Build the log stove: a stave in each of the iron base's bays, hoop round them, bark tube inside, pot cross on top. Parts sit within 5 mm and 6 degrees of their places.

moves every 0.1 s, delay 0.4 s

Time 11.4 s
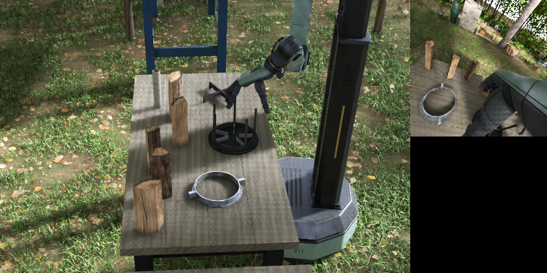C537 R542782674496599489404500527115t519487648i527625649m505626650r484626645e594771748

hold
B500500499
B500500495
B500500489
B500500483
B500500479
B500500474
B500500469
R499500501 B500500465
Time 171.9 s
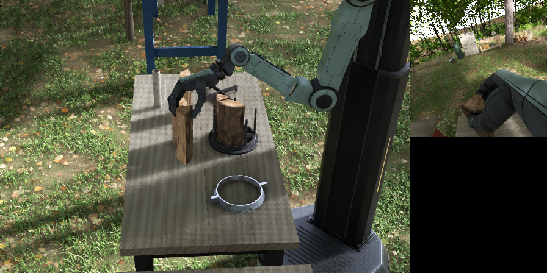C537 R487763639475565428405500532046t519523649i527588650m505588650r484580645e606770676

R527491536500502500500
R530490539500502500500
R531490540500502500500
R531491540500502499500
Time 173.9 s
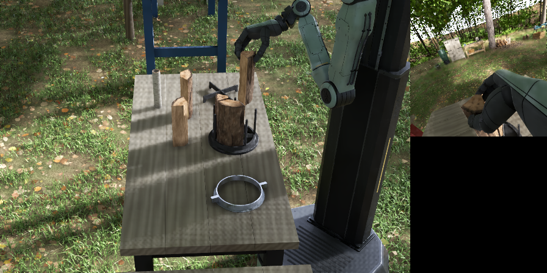C537 R545754718463564432412501548046t519523649i527588650m505588650r484580645e622771681

R500516500
R500513501
R500510500
R500505499
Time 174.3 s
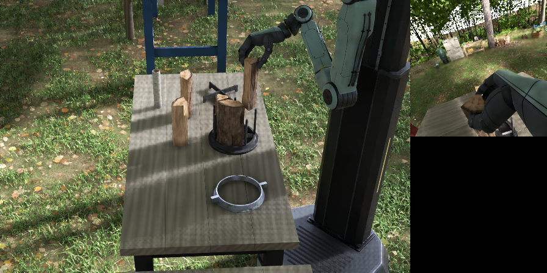C537 R548764720464564432412501548046t519523649i527588650m505588650r484580645e624771677

hold
hold
R501499501
R500500501
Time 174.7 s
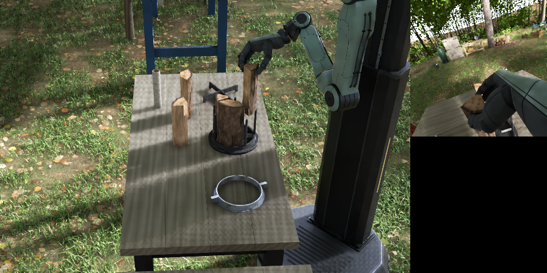C537 R547769720464564432412501548046t519523649i527588650m505588650r484580645e624771675

R496503504
R493508506
R495519505
R499531501
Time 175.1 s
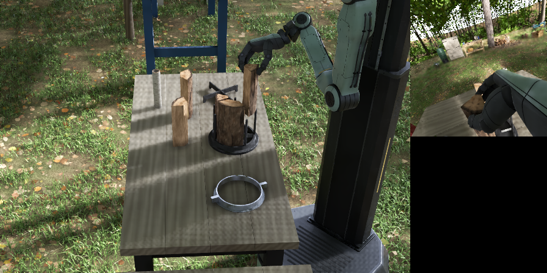C537 R547769720464564432412501548046t519523649i527588650m505588650r484580645e624771675

R502539499
R502541499
R502537499501501500500
R501532500
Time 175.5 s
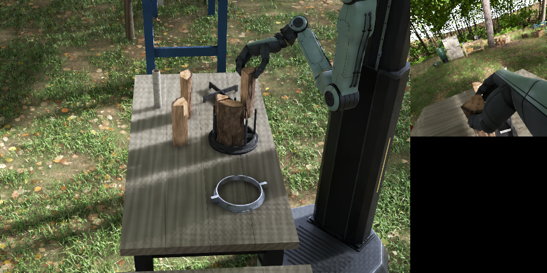C537 R545778722464564432412501548046t519523649i527588650m505588650r484580645e625771674

R501525500
R501520500
R500517501
R499515501
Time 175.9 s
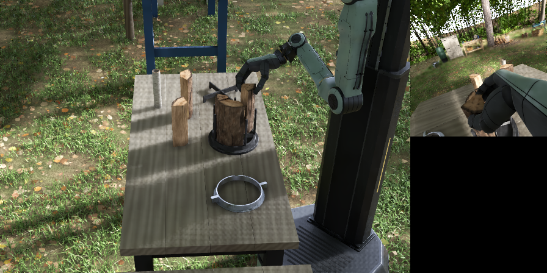C537 R546794722464564433412501548046t519523649i527588650m505588650r484580645e627771669

R499513501t504530493i500482496m500488496
R499511501
R499506500
R500502500
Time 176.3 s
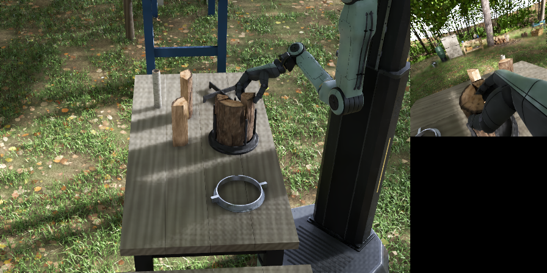C537 R546803722464564433412501548046t519523649i527588650m505588650r484580645e627771669

hold
hold
Rt503524495i500486497m500491497
Rt501509499i500494499m500496499
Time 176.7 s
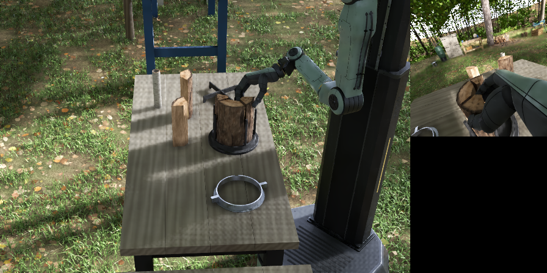C537 R545807722464565433412501548046t520523649i527588650m505588650r484580645e627771669

Rt500499500i500501500m500501500
Rr500501500
Ri500501500m500501500r500502500
Rt501500500i500501500m500501500
Rt500498500i500503500m500503500r500503500
Rt500494500i500506500m500506500r500508500
Rt500492500i500509500m501508500r500513500
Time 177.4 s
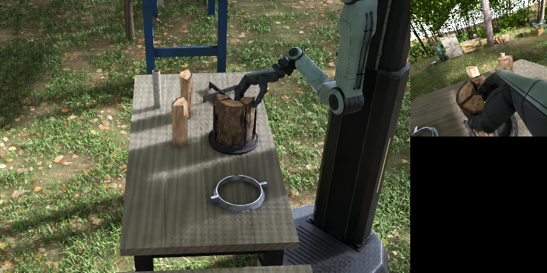C537 R546806722464565433412501548050t519521649i527590650m504590650r484582645e627771669

Rt500491500i500510500m501509500r500514501
Ri500506500r500513500
Rt500497500
hold
hold
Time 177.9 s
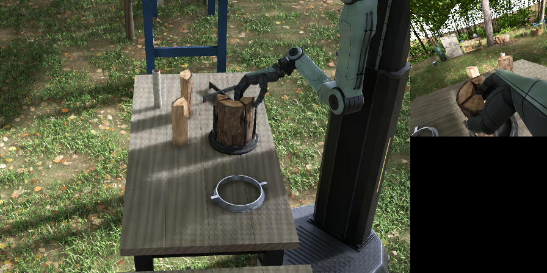C537 R546806722464565433412501548063t520514649i527597650m505597650r484592645e627771669

hold
hold
R500499500
R501490502
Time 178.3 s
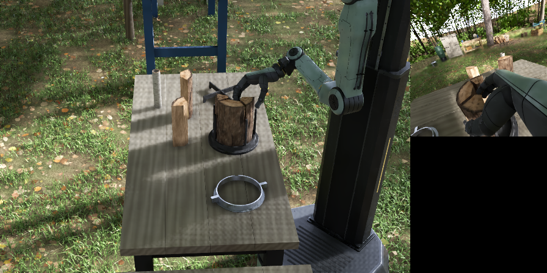C537 R546806722464565433412501548072t520510649i527601650m505601650r484602645e627771669

R503479504
R504468507
R504461509
R504466507
R503476505
R501488502
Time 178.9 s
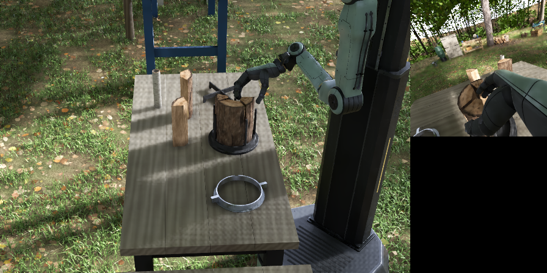C537 R547798724464565433413501548072t520510649i527601650m505602650r484602645e626771670

hold
hold
R500500500
hold
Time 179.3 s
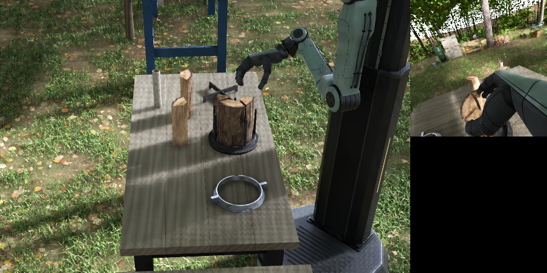C537 R548787726464565433413501549072t520510649i527601650m505602650r484602645e625771674

B499500503
B498500509
B497500516
B495500522
B493500528
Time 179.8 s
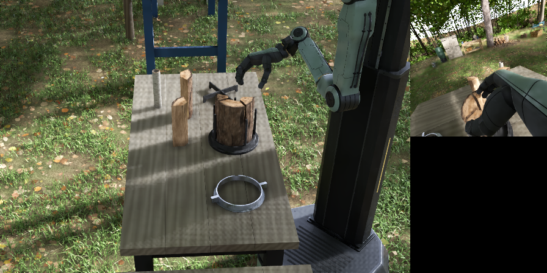C537 R548786726464565433412501548072t520510649i527601650m505602650r484602645e625771674

B492500534
B491500540
B489500545
R500500499 B488499550
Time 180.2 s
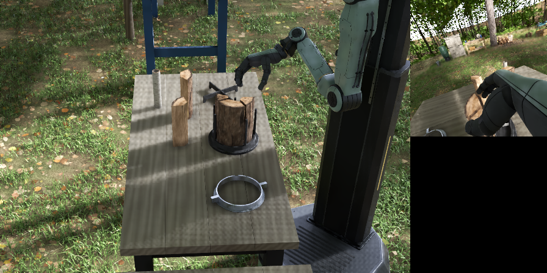C537 R547786722468565431409501542072t520510649i527601650m505602650r484602645e627771675

B487499554
B487499557
B486499560
R499500500500499500500 B485499563
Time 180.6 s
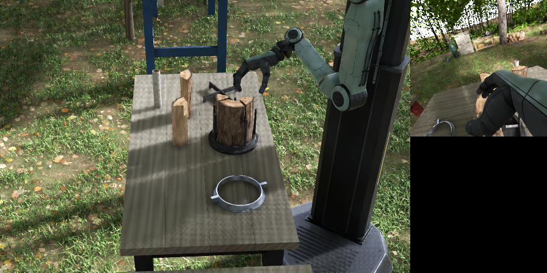C537 R547786712478565427404501529072t520510649i527601650m505602650r484602645e633771677

B484499565
B484499566
B484499567
B484499567
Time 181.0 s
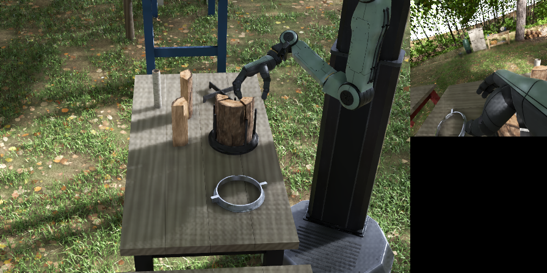C537 R548787700493565424401501511072t520510649i527601650m505602650r484602645e639771681

B485499567
B485499565
B485499563
B486499560
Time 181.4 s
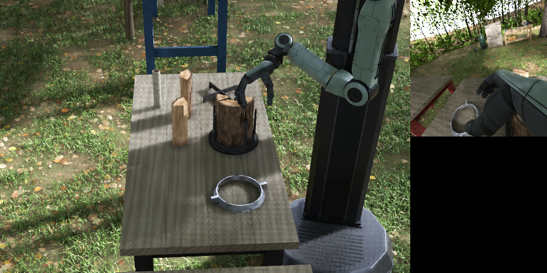C537 R553786687509565424401501489072t520510649i527601650m505602650r484602645e645771688

B487499557
B487499553
B488499549
B489499545
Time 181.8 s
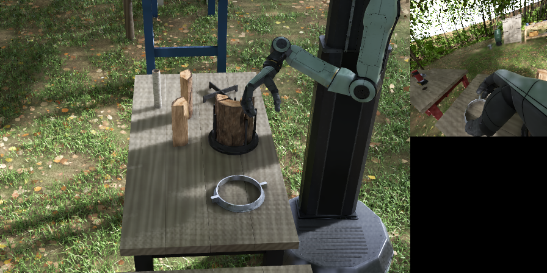C537 R559786675523565427405501470072t520510649i527601650m505602650r484602645e650771694

B491499539
B492499533
R500500500 B494499528
B495499522
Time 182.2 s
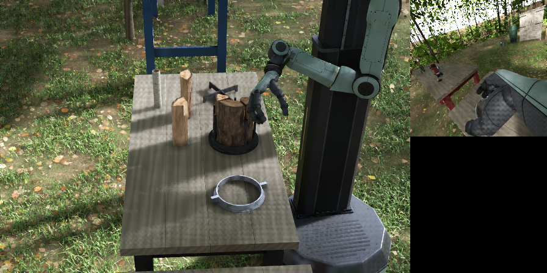C537 R566786667535565432411501455072t520510649i527601650m505602650r484602645e653771700

B496499516
R500500501500501500500 B498500509
B499500502
B495500495
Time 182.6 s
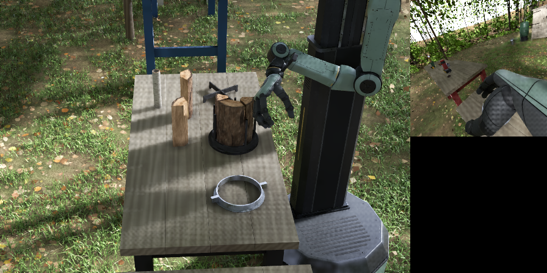C537 R570786663540565435415501448072t520510649i527601650m505602650r484602645e654771704

R500500499 B489500486
B482500475
B475500466
R499499503 B469501458
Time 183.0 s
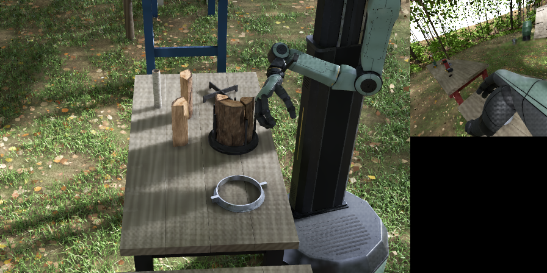C537 R571787663541565436415501447072t520510649i527601650m505602650r484602645e654771705

B464501450
B459502445
R500500501 B456502440
B453503437
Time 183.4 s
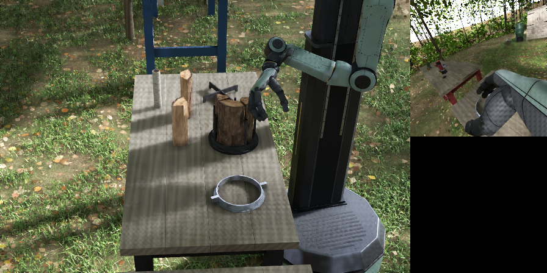C537 R563786681535565432411501455072t520510649i527601650m505602650r484602645e650771715

B450503435
B449503435
B449504434
B451504434
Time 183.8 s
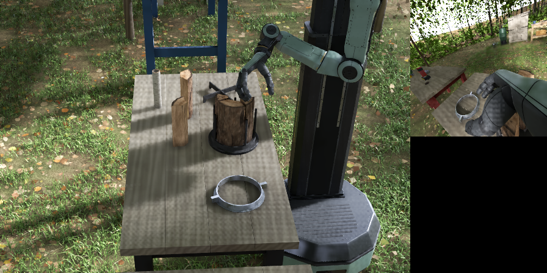C537 R552787715522565427404501471072t520510649i527601650m505602650r484602645e644771733

B453504439
B455503444
B458503450
B463503455
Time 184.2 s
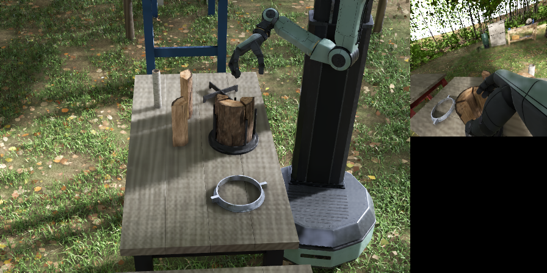C537 R548786757507565424400501491072t520510649i527601650m505602650r484602645e641771756

B469502462
B475502471
B481501478
B488501486
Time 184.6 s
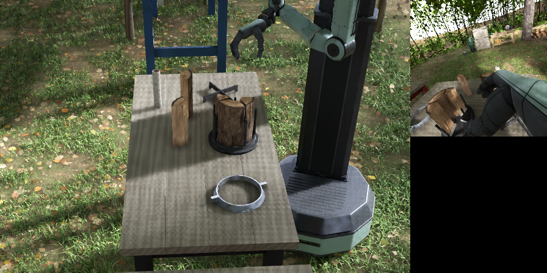C537 R551786791494565424400501508072t520510649i527601650m505602650r484602645e642771774

R500500498 B494501493
hold
R499500498
hold
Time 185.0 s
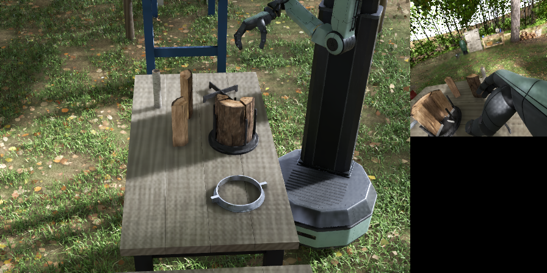C537 R554786806489564424401501515072t520510649i527601650m505602650r484602645e644771783

hold
hold
R490501496501500500500 B500500500
R478502490503500500500
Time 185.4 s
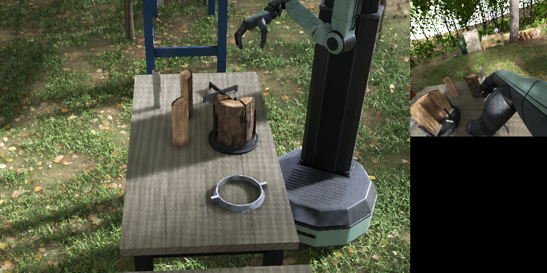C537 R554786806489565425401501516072t520510649i527601650m505602650r484602645e644771783

R468504486505501499500
R460505483506502499500
R456505481506501499500
R454505481507501500500
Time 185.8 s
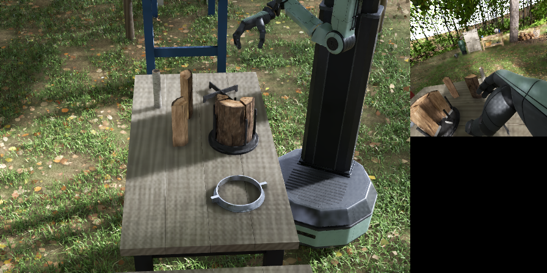C537 R550787804489566426401501515072t520510649i527601650m505602650r484602645e644771784

R454505481507502500500
R454505481507502500500
R454505481507502500500
R453505480507502500500
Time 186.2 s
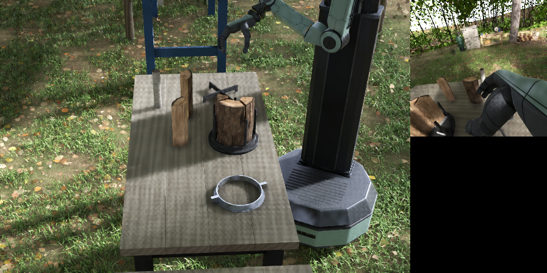C537 R531790797490573433401501516072t520510649i527601650m505602650r484602645e637771789

R454506480507502499500
R454506480507502499500
R456505481506502500500
R460505483506502500500
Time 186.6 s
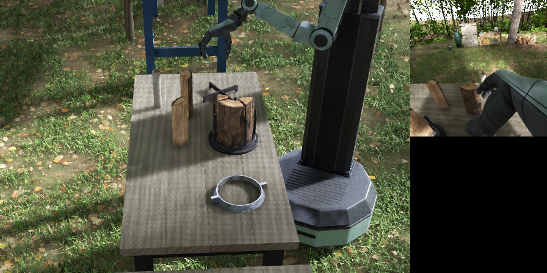C537 R510792789490580441402501518072t520510649i527601650m505602650r484602645e625769792

R469504487505501500500
R480502491503501500500
R490501496
hold
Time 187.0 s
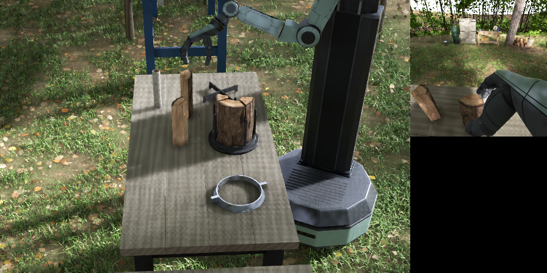C537 R491795781490585449402501520072t520510649i527601650m505602650r484602645e610765792

hold
hold
R500508498
R499517496
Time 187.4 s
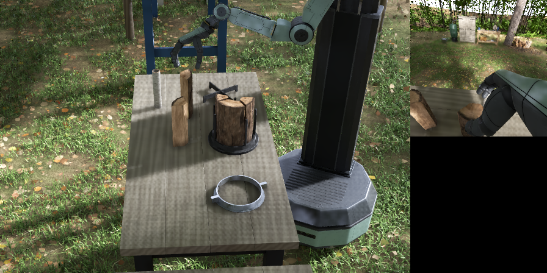C537 R485796779490587451402501521072t520510649i527601650m505602650r484602645e605764791

R499522495500500501500
R499523495
R500521495
R500516496
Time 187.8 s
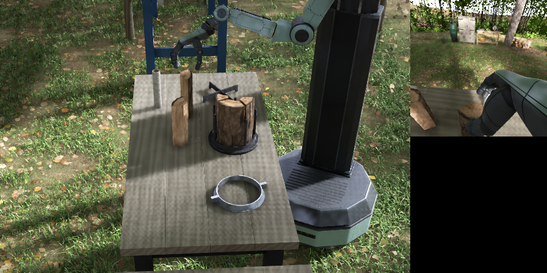C537 R485800778490586451402501521072t520510649i527601650m505602650r484602645e605764791

R500508498501500500500
hold
hold
R500500500
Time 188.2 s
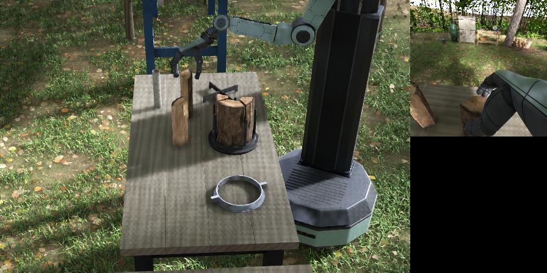C537 R485809776489586451402500521072t520510649i527601650m505602650r484602645e606764790

Rt500502500i500499500m500498500r500498500
Rt500506500i500496500m500494500r500495500
Rt500509500i500492500m500491500r500491500
Rt500511500i500490500m500489500r500490500
Rt500511500i500489500m500489500r500489500
Rt500510500i500489500m500499500r500489500
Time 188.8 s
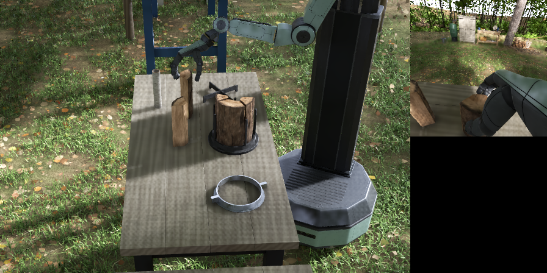C537 R485809776489587451402500521071t520511649i527601650m505601650r484601645e606764790

Rt500503499i500498499m500497498r500495500
Rt501514497i500495498m500494497
Rt501524494i500488497m500489497r500499500
Rt501527493i500486497r500497499
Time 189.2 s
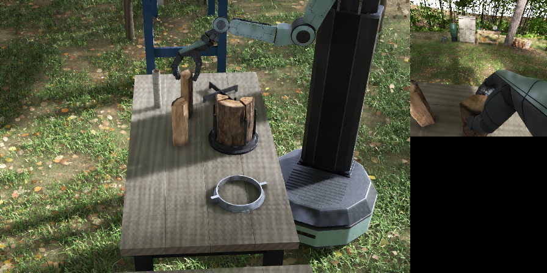C537 R484809776489587452402500521051t520521649i527589650m505592651r484589645e606764790

R500497500t501528493i499484497m500487497r500495499
R502487500500499500500m500486497
R505474498500498500500
R513462494500494500500
